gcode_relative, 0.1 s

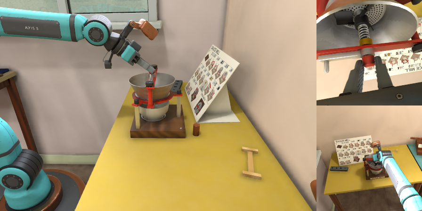R 439 -436 236, 56 -52 -65, 69 73 0, 22. Base. Camera -187 -900 455, 74 51 -43, 56 -83 -2

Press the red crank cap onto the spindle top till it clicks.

G91 G1 X0.0 Y0.0 Z0.0 A0.0 B0.0 C0.0 S0.0
